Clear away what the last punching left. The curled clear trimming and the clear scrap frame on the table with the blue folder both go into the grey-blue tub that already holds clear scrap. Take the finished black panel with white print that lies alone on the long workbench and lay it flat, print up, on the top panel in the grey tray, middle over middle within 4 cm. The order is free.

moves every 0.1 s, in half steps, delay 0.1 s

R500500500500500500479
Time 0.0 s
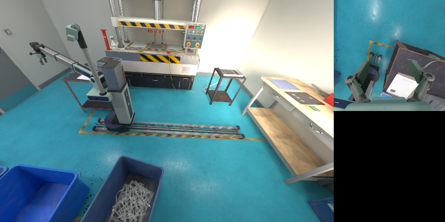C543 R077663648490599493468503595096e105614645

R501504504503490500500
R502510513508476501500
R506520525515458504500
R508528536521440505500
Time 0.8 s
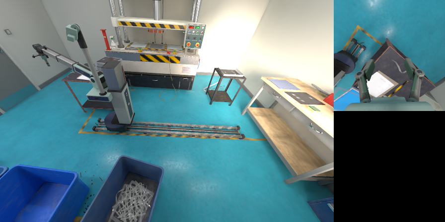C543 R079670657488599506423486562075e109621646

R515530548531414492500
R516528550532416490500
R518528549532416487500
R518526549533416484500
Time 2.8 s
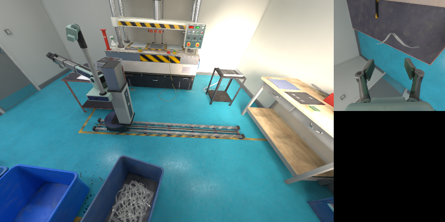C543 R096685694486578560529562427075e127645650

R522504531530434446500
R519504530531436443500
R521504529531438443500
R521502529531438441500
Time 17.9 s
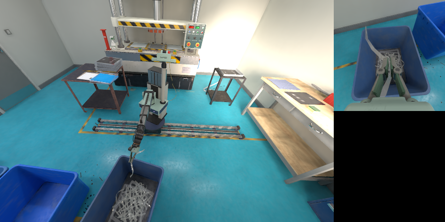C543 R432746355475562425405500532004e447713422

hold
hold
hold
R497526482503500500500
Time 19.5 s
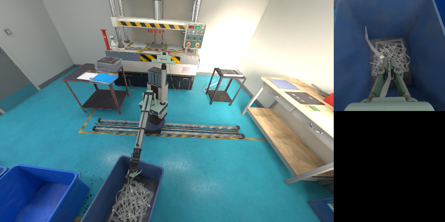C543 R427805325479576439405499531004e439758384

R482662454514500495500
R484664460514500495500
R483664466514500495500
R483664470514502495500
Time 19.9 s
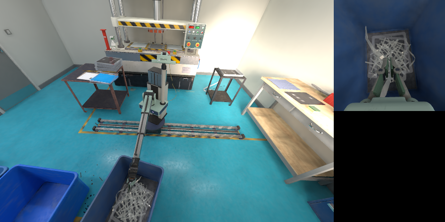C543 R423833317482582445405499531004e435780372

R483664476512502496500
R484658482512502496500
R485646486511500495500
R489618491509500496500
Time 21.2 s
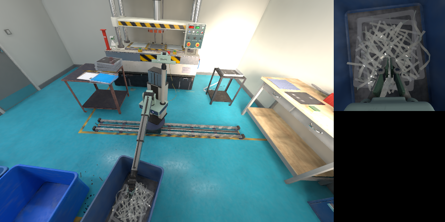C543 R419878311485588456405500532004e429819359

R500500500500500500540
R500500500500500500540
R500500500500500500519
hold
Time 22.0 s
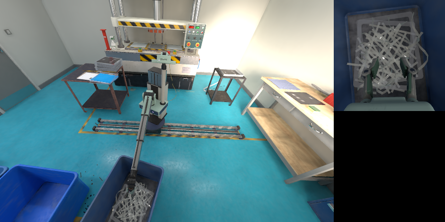C543 R417875311484588455405500533055e428817359

R430378508487510507500
R422364511486510508500
R419358514486510508500
R420358518484510509500
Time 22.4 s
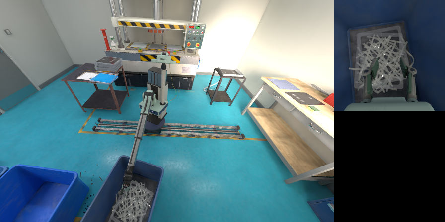C543 R405855312478584449407499537055e421802364

R417358522484510509500
R418358527484510509500
R418360534484512509500
R415362539484512509500
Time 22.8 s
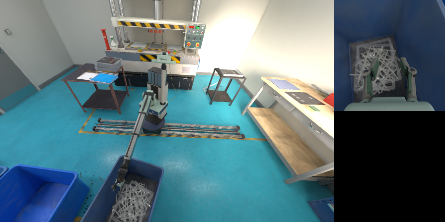C543 R389827317470577443410498544055e410778373

R414366544486512508500
R411370551486512508500
R409374558489514508500
R407380566489514508500
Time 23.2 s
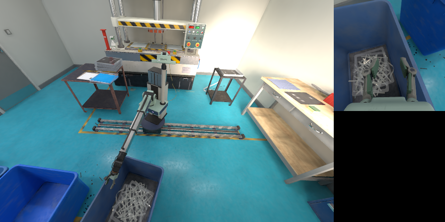C543 R376807324464571440413498549055e404765381

R405386573489516508500
R402394580490516507500
R400400587490518507500
R399406592493518507500
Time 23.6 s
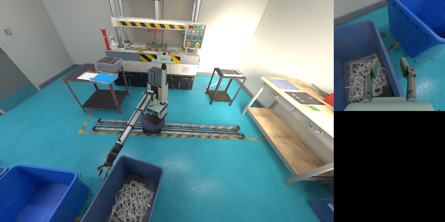C543 R360788337456566439418497557055e394750394

R398412598493518507500
R398418602495518506500
R400426608496520505500
R399432614496522505500
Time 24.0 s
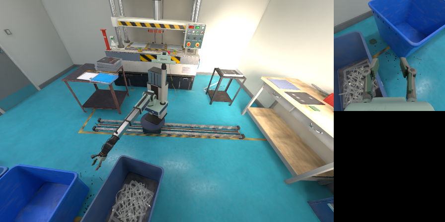C543 R343773354447562442424497565055e383738408

R400440618498522504500
R401446623498522504500
R404452627500522503500
R407456631500522503500
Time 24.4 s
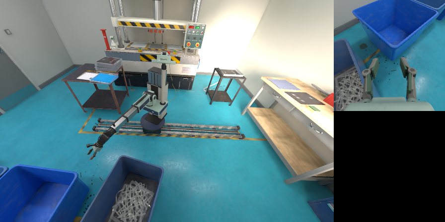C543 R326763374439560448433497574055e373729424

R412462634500524500500
R414462638500524500500
R419462641501524502500
R423464644501524502500
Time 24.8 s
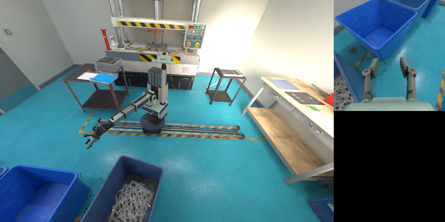C543 R311756397432559457444497583055e364723441

R432466639501524502500
R441470631501522502500
R456478600501518502500
R476488559
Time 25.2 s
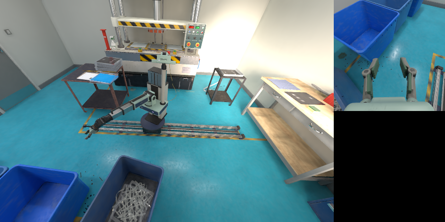C543 R300750421427559466455496589055e357719458

R490494524
hold
hold
hold
R487492537500506500500
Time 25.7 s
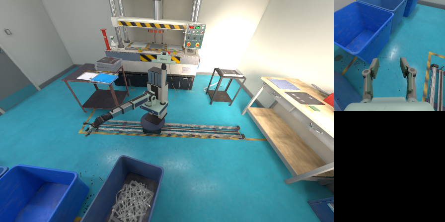C543 R298749426426559469458495591055e356717463

R471484577500512500500
R456474617500518500500
R448470638500522500500
R445468647500526500500
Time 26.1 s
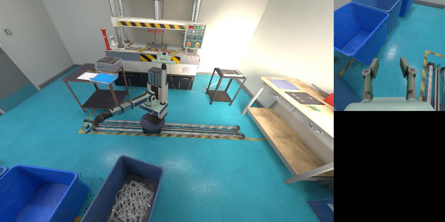C543 R294747436424559473463496593055e354715470

R445466653500528500500
R445464653501530502500
R446464654501530502500
R446464652501530502500
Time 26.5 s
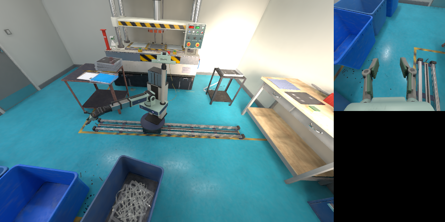C543 R285741461421559485478496597055e348711487

R447462653501530502500
R446460652501530502500
R447458653501532502500
R446456652500532503500
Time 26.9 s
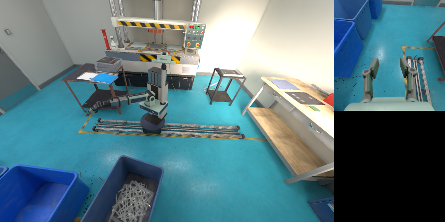C543 R275734491419559500497495600055e340704506

R446456652500534503500
R446456652500532503500
R448454650500532500500
R449452652500532500500
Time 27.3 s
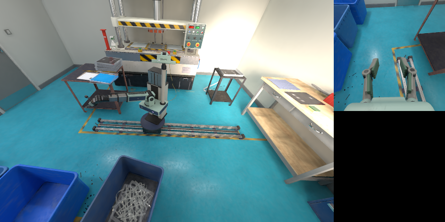C543 R267727514419558513514496599055e334700517

R449448649501534502500
R451446648501534502500
R451446648501532502500
R454442649500532503500
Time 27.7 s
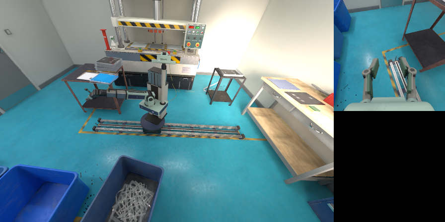C543 R259719539423558528532496595055e325693531

R455442650500532503500
R459440650500532503500
R464440649501532502500
R469440650501532502500
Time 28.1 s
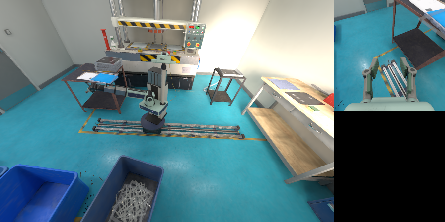C543 R251709565429557542549497587055e314684546

R475438651501532502500
R481436652500532503500
R488438651500530503500
R493436652500530503500
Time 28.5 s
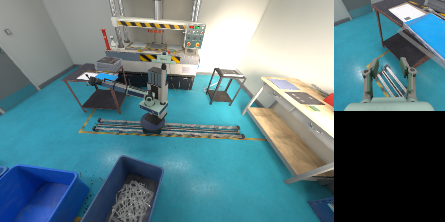C543 R246698591438557554564498577055e305675562

R499438650500530503500
R505440644500530503500
R508444632501526502500
R510454603501522502500
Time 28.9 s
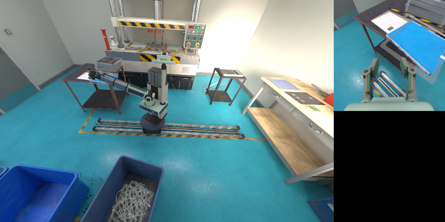C543 R246688616447556564577500564055e299666580

R508468573500516500500
R506480543
R502490523
R500496510501502502500
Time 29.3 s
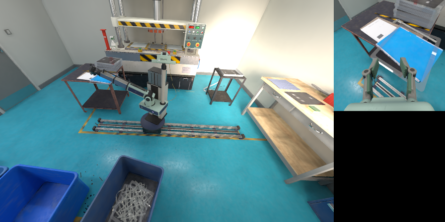C543 R248681631454556569583500556055e297660590

hold
hold
hold
R501516502497512510500
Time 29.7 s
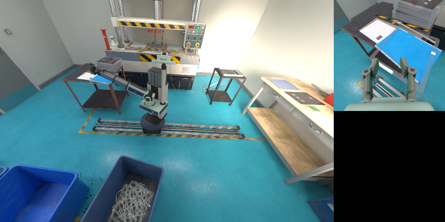C543 R248681632454556569583500555055e296659591

R500536503494526519500
R500558503493542535500
R500572503492554547500
R503582500493560559500
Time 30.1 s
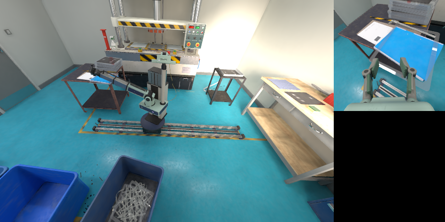C543 R248686633458553573589510544055e295665589

R503584498495560565500
R504580495500556572500
R505576489500552576500
R506574484504546581500
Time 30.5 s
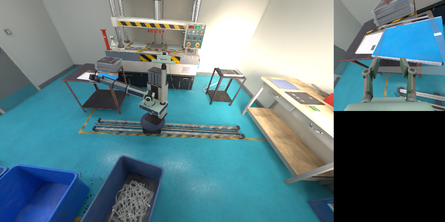C543 R248700633468542585589544512055e290683583

R507570483506540584500
R506566478510534586500
R506562474511528588500
R503560470511520588500
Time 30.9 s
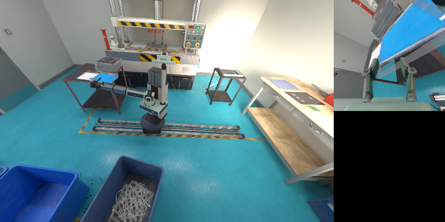C543 R249712630474524594559581495055e288702576

R501558474511512588500
R496554501510506572500
R489548533507502551500
R485534558504502529500
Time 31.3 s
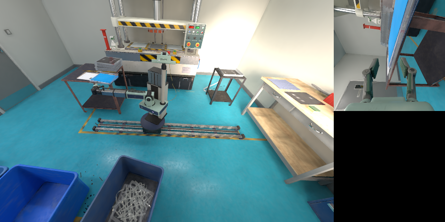C543 R249722626476505597513599498055e288720571

R483522566
R484510563
R486504557
R491500539
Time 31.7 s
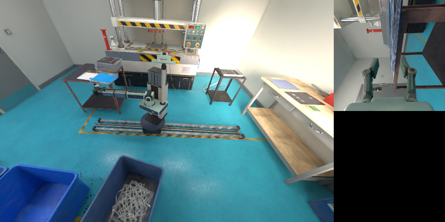C543 R247726636477500597500600500055e285727580

hold
hold
hold
hold
